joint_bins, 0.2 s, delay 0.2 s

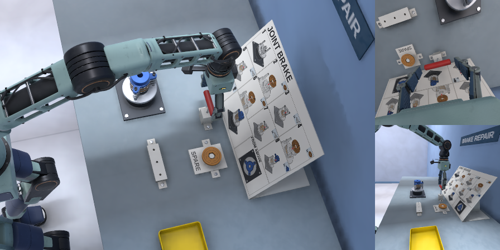R joints 2 51 14 62 -12 68 11, 667 54 949, 1 0 -100, 0 100 0, 100. Torso joints 352. Base. Camera 278 -641 2384, 19 39 -90, 96 -25 9

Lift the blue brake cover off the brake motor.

125 111 129 153 130 120 136 185 128 128 128 128
